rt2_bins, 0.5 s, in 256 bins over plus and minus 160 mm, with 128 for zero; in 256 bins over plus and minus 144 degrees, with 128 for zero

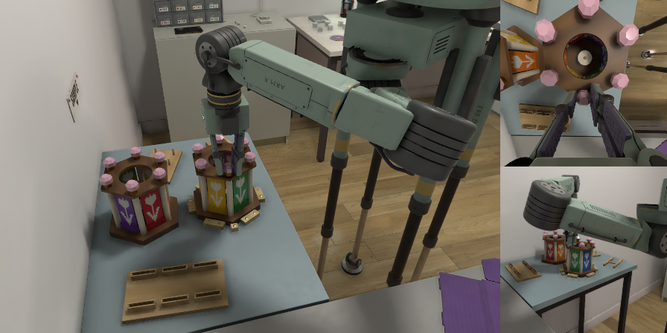R 577 -96 159, 0 0 -100, -90 43 0, 23. Base. Camera 958 420 617, -53 -61 -59, -76 66 -1

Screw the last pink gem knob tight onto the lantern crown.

0 128 127 128 128 128 71 255 128 128 128
